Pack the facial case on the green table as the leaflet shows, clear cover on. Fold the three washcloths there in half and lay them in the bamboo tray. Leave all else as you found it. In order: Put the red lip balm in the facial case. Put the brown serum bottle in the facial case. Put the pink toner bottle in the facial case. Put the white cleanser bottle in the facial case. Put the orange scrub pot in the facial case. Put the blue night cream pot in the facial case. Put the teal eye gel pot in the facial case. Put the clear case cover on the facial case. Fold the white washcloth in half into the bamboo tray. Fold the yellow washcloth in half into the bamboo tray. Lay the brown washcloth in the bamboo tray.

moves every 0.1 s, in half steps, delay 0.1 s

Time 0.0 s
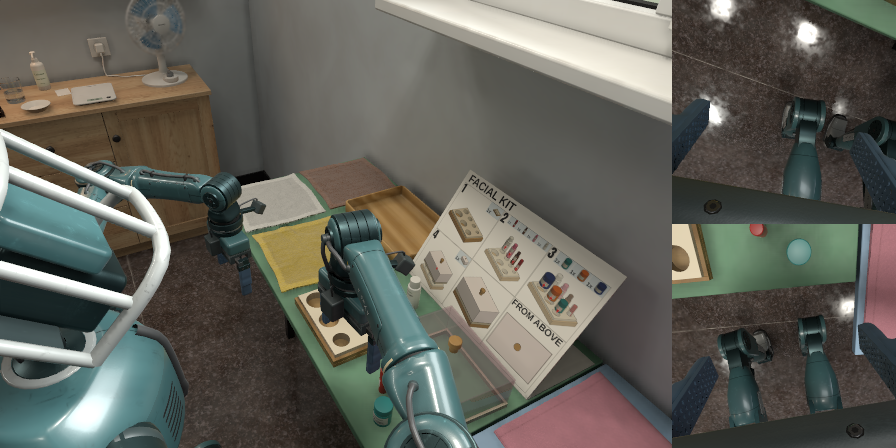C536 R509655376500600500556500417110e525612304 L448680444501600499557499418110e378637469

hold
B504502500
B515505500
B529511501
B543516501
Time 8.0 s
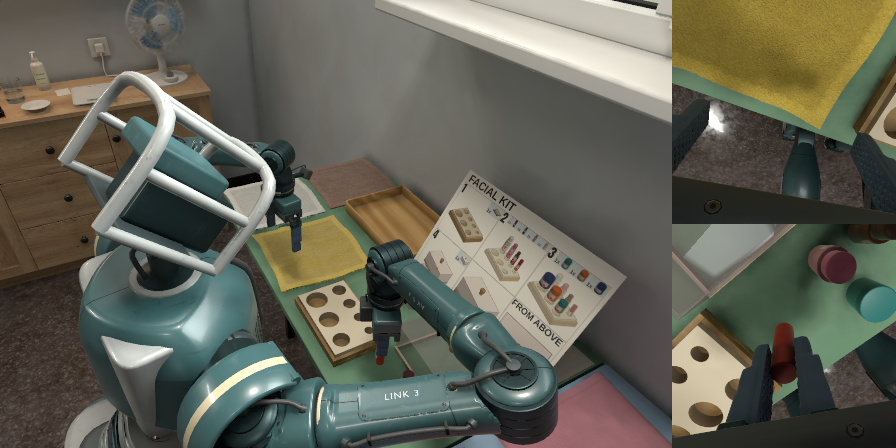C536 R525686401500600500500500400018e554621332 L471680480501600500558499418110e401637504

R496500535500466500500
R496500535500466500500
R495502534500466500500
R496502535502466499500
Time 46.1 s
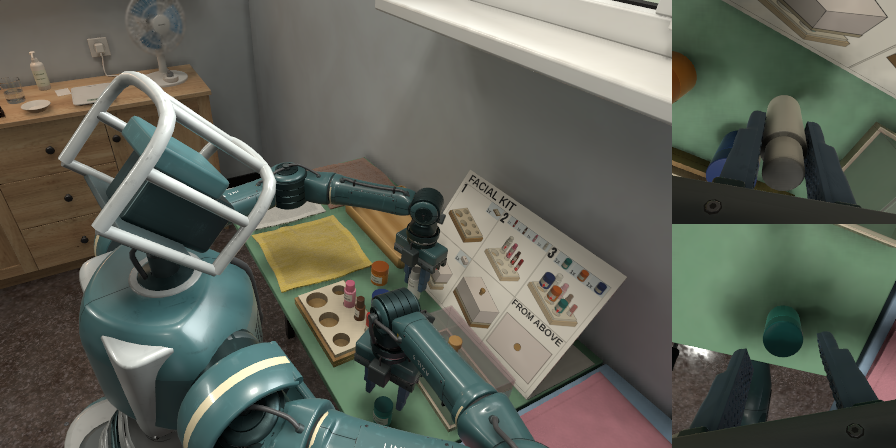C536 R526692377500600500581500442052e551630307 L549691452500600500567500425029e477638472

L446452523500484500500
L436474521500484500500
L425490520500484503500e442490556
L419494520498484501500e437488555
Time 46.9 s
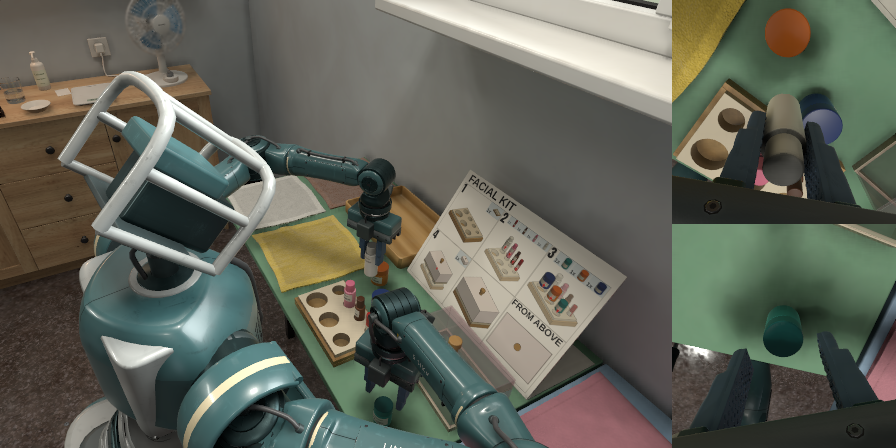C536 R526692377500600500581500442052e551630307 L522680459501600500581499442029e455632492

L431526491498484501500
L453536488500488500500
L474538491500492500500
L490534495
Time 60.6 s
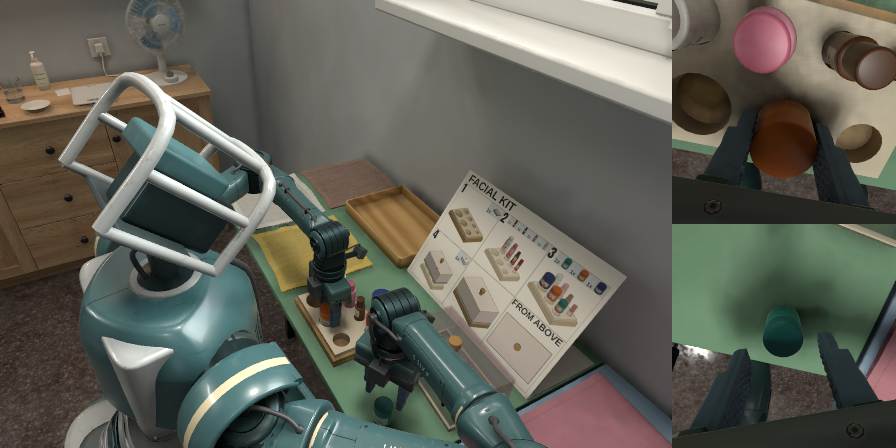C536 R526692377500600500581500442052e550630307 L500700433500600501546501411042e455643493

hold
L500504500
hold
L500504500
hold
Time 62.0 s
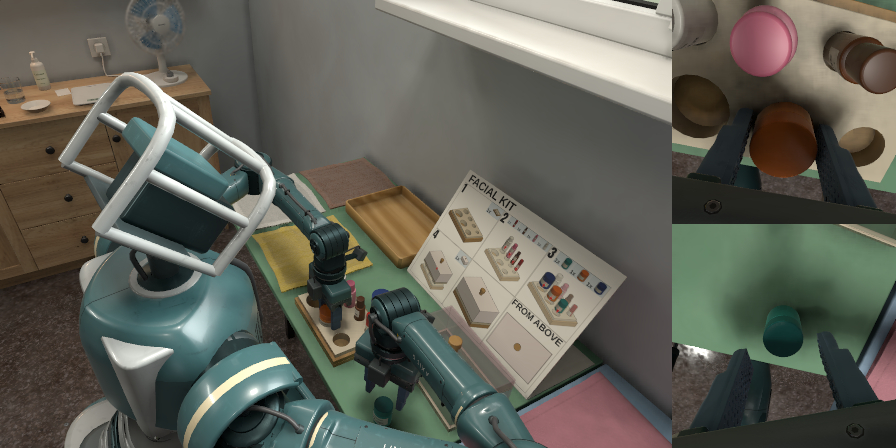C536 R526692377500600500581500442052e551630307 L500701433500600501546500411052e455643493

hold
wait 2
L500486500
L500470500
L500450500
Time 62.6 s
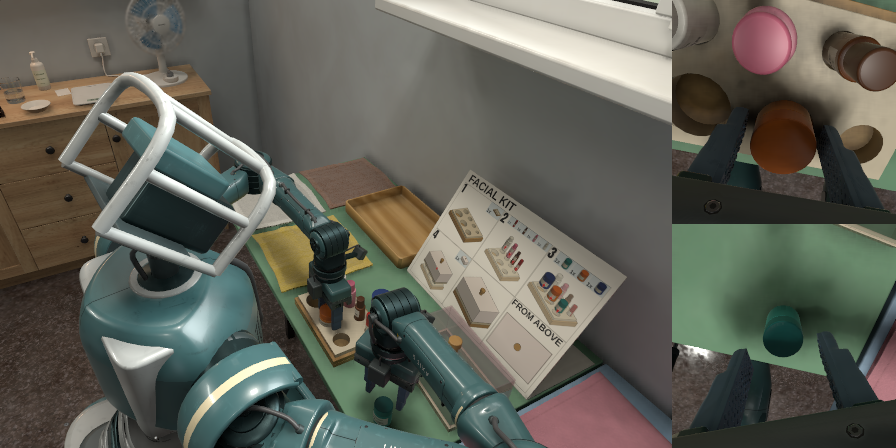C536 R526692377500600500581500442052e550630307 L500699433500600501546500411055e455643493

L501438502500498500503
L512426505498496501500
L525424510498492501500
L543444516498486501500
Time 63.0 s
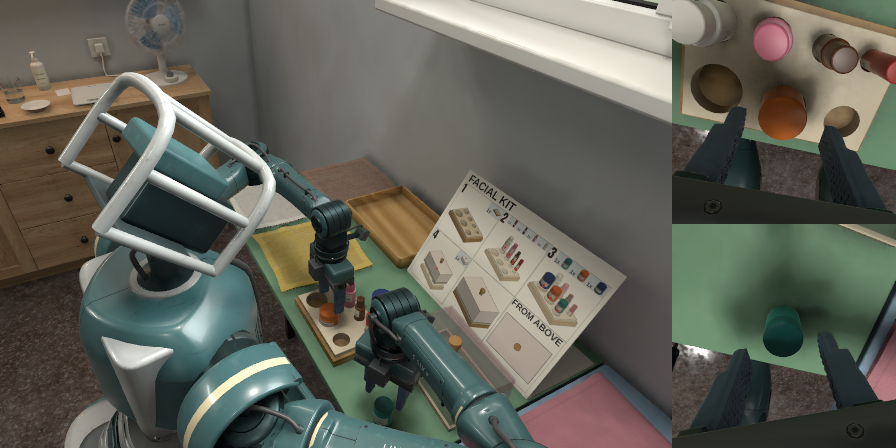C536 R526692377500600500581500442052e551630307 L502686434500600500547500412058e455637493

L558472521500480500505
L572490528500478500500
L581496533500476500500
L584508536500478500500e531498475
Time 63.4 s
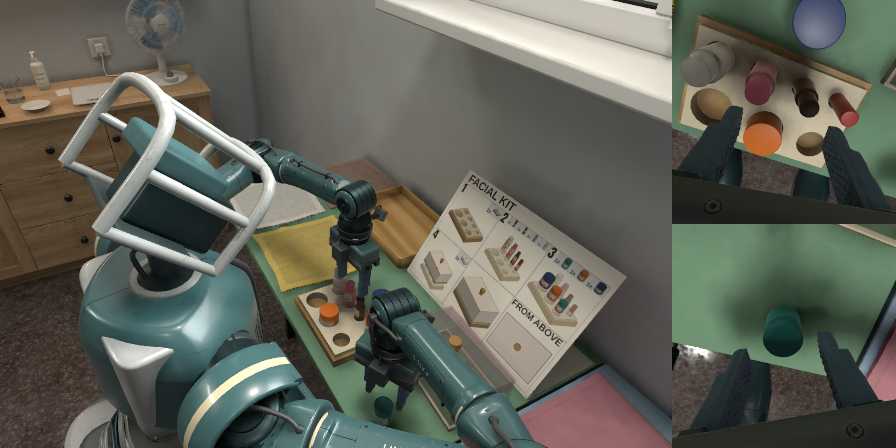C536 R526692377500600500581500442052e551630307 L514680439500600499559500419063e459634490

L580522537502480499500
L560534530502486499500
L538542520502490499503
L519544510
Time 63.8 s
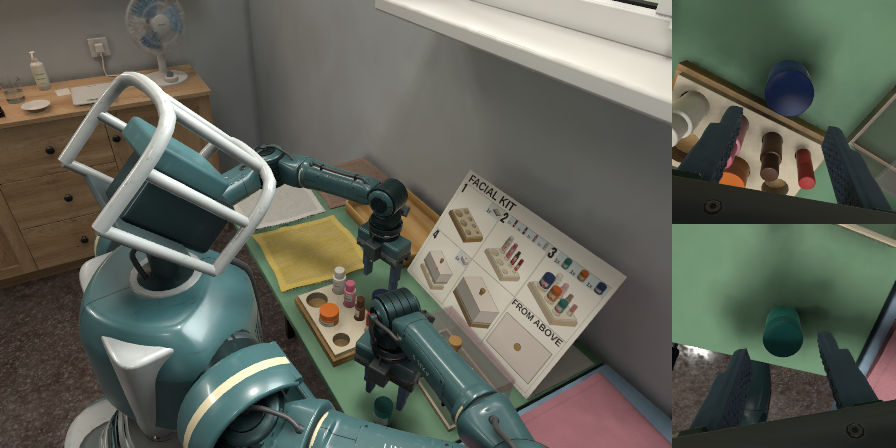C536 R526692377500600500581500442052e551630307 L529685446499600499569500428063e465635485

L508538503
L501524502
L500508500
hold
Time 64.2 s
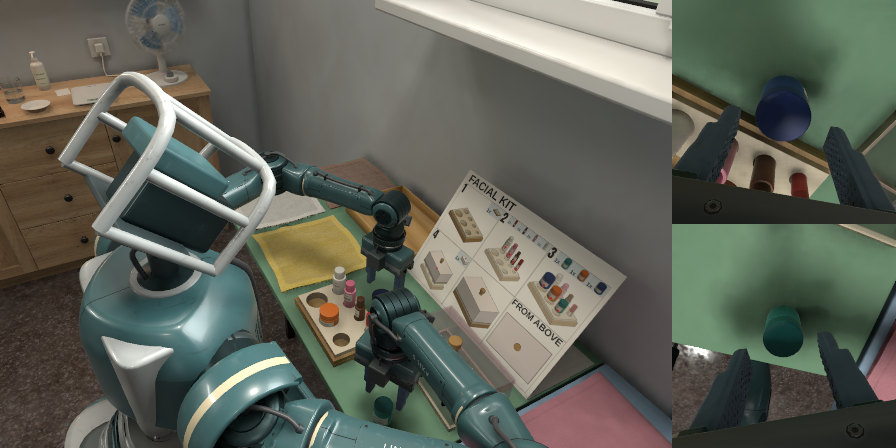C536 R526692377500600500581500442052e551630307 L530691447500600500570500429066e466639484

hold
L500508500
L500516500
L500528500
L500536500
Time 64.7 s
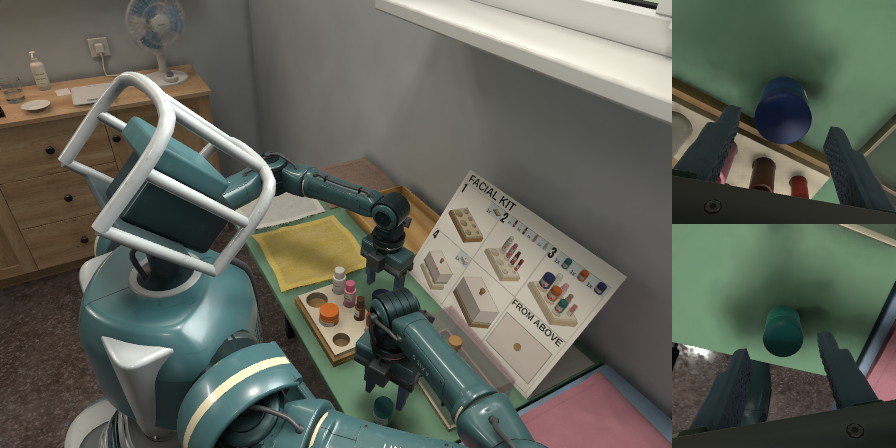C536 R526692377500600500581500442052e551630307 L530693446500600500570500429066e466640484

L500542500
L500540500
L499532498
L500522500e500504500
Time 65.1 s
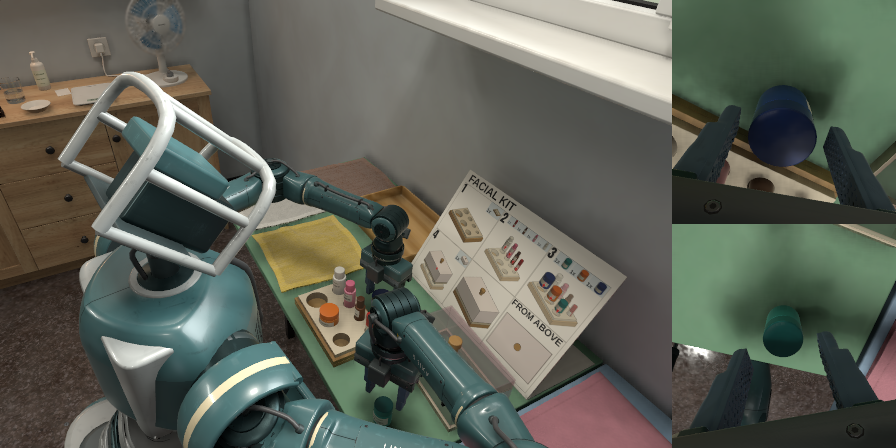C536 R526692377500600500581500442052e551630307 L530701446500600500570500429066e466644484

hold
hold
hold
L500500500
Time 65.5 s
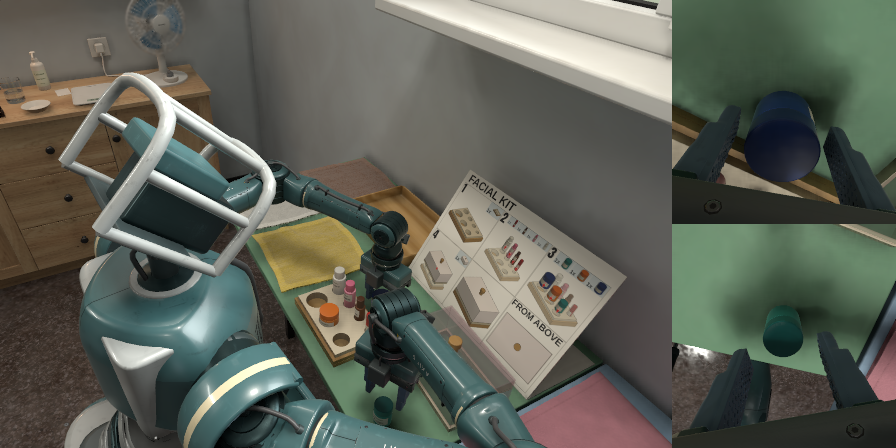C536 R526692377500600500581500442052e550630307 L530703446500600500570500429066e466644484

L500500500500500500495
hold
L500500500500500500495
L500500500500500500495
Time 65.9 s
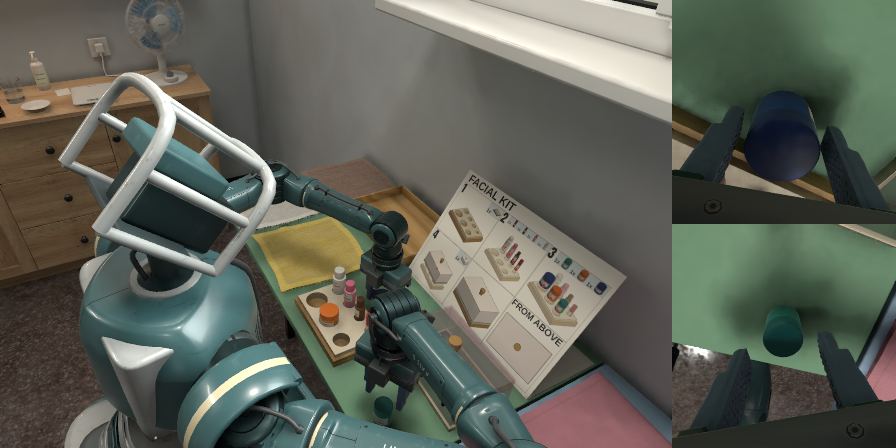C536 R526692377500600500581500442052e550630307 L530703446500600500570500429059e466644484

L500500500500500500495
L500500500500500500495
L500500500500500500495
L500500500500500500495
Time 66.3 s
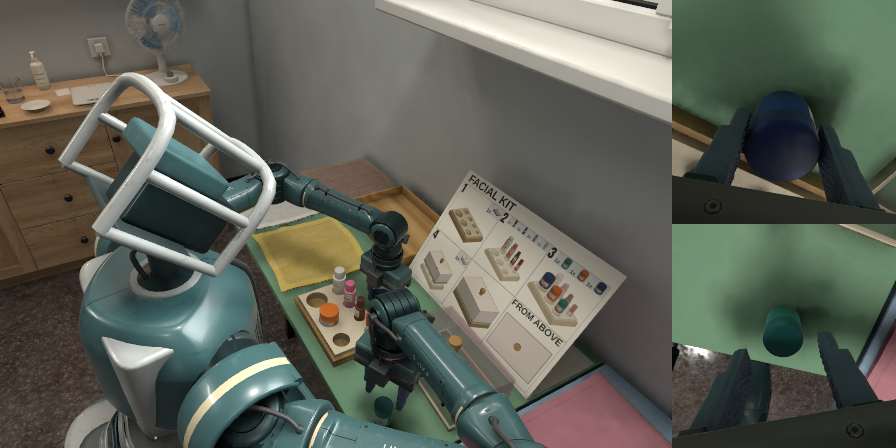C536 R526692377500600500581500442052e550630307 L530703446500600500570500429049e466644484

L500500500500500500495
L500500500500500500495
hold
L500500500500500500495
hold
L500500500500500500504
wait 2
L500486500
L501468502
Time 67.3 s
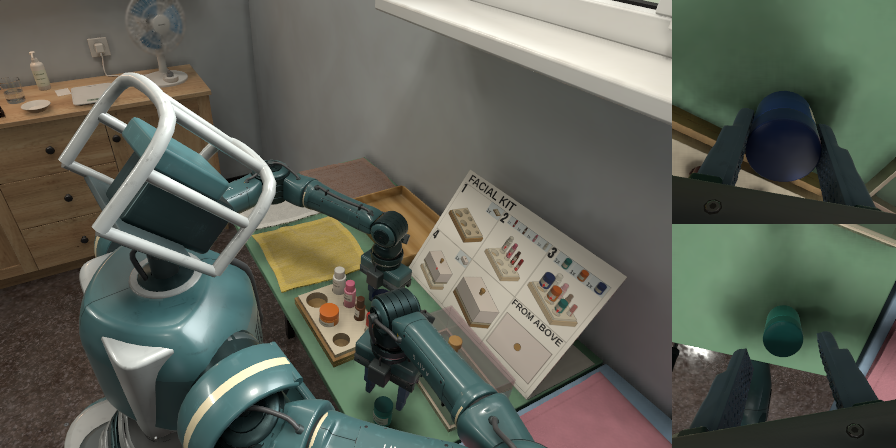C536 R526692377500600500581500442052e550630307 L530703446500600500570500429047e466644484

L501446502
L500430503
L494416502498510501500
L487410506500520500500
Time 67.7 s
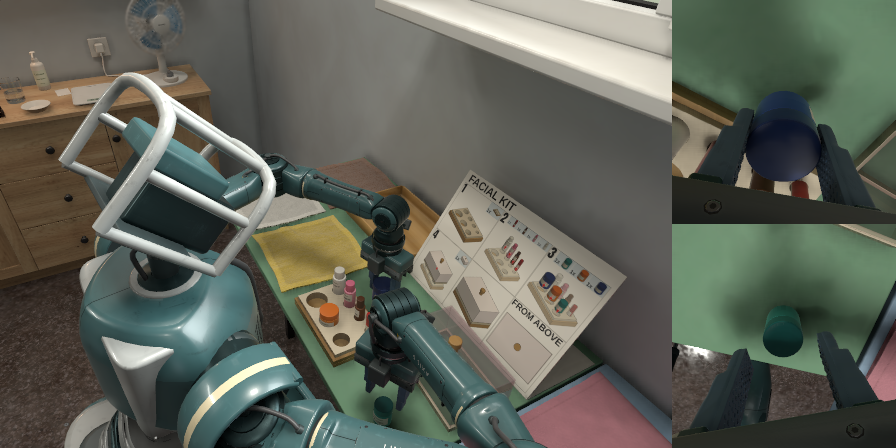C536 R526692377500600500581500442052e550630307 L530691447500600500570500428047e466640485

L481426509500526500500e482458510
L475448508500528500500e479468513
L466466506498530501500e479484516
L459474504500532500500
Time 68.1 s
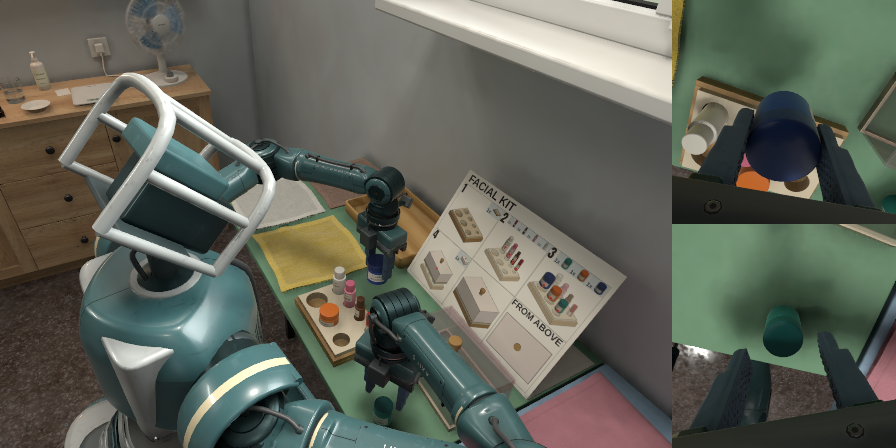C536 R526693377500600500581500442052e550630307 L526678448500600500555499416047e463632486

L453480504500532500500
L450484501500534500500
L448488501500534503500
L448492501500534503500
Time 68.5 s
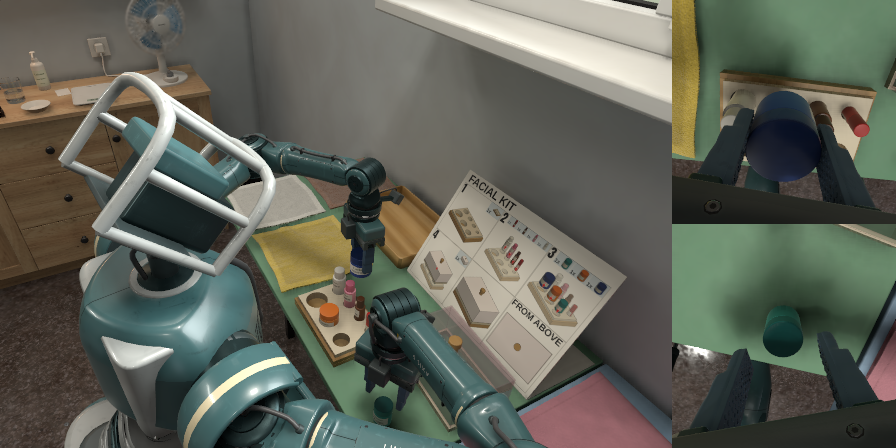C536 R526692377500600500581500442052e550630307 L516674449501600500533499406047e456631491

L449496499500532500500
L448500501500532500500
L446504499500532500500
L446506499498534501500
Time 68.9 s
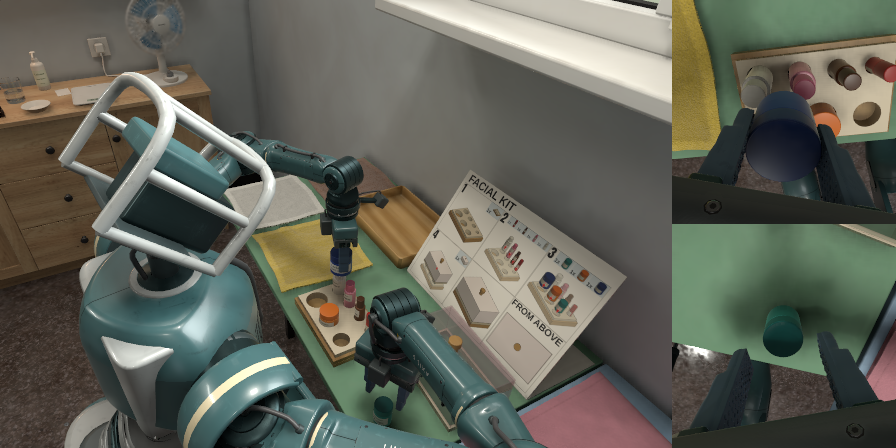C536 R526692377500600500581500442052e551630307 L505673449500600500510500400047e449632495

L449508499500534503500
L455514500501532502500
L466532498500532500500
L477550498500528500500e478520511
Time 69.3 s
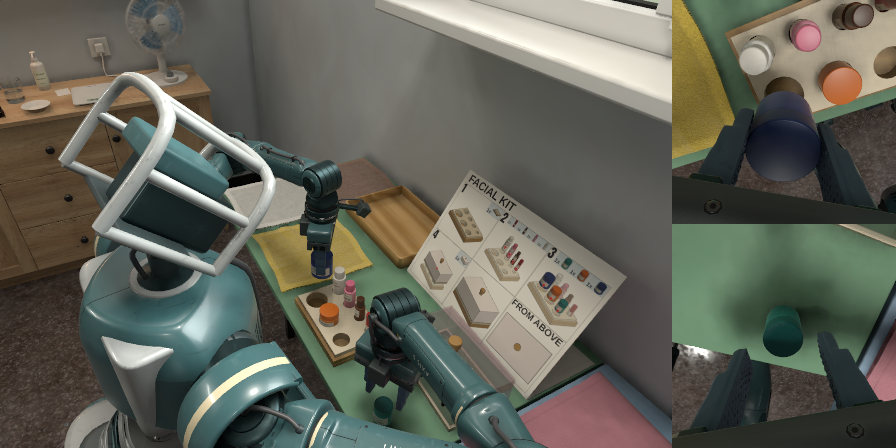C536 R526692377500600500581500442052e551630307 L495676448500600500486500401047e443634499

L487566501498520501500
L496568501500510500500
L500558500500504500500
L503542500
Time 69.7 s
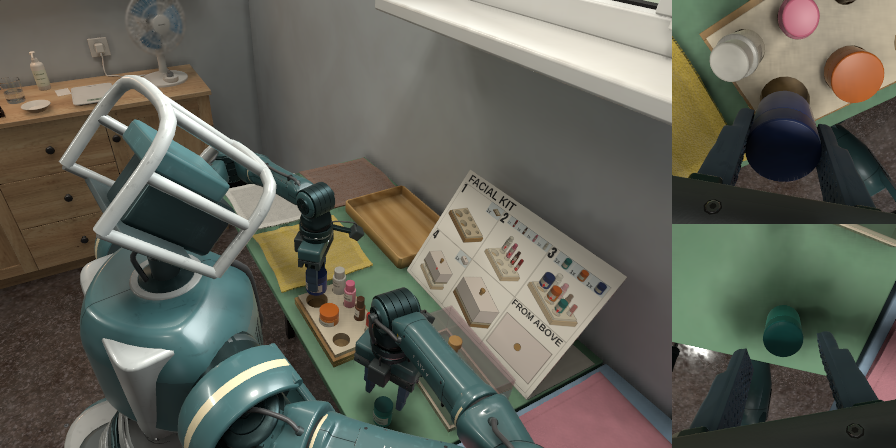C536 R526692377500600500581500442052e550630307 L493689448500600500474500404047e439640501

L501522502
hold
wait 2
L500500500
L500502497
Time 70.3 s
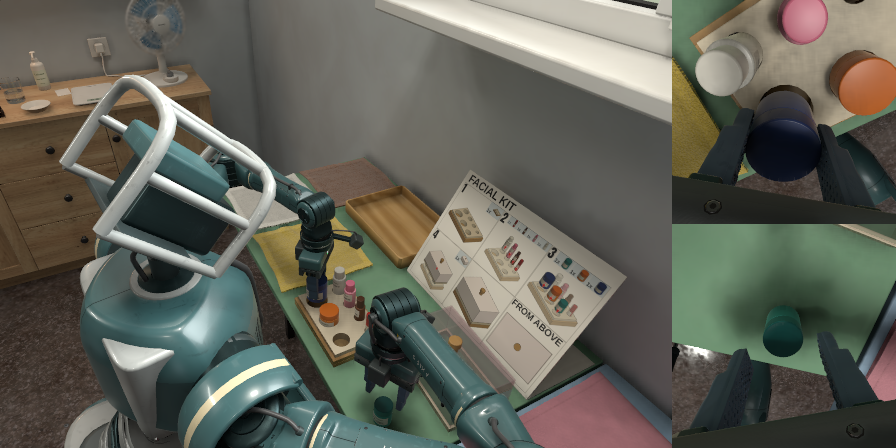C536 R526692377500600500581500442052e550630307 L493693448500600500474500404047e439643501

L500506497
L500506497
L500508500
L500508500
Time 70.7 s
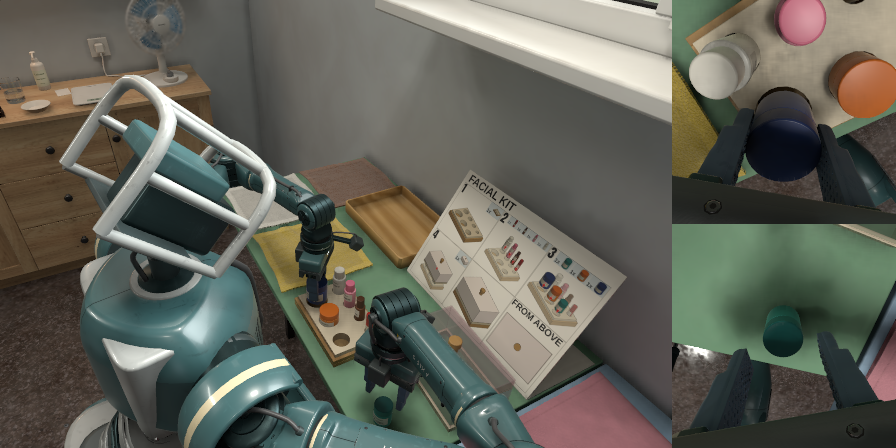C536 R526692377500600500581500442052e550630307 L493694448500600500474500404047e440643501

L500508500
L500506500
L500508500
L500508500
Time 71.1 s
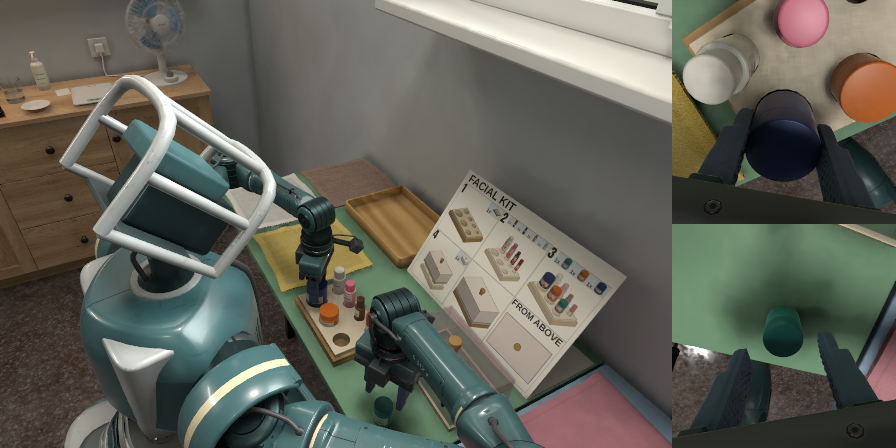C536 R526692377500600500581500442052e550630307 L493696448500600500474500404047e440644501

L500508500
L500508500
L500508500
L500506500
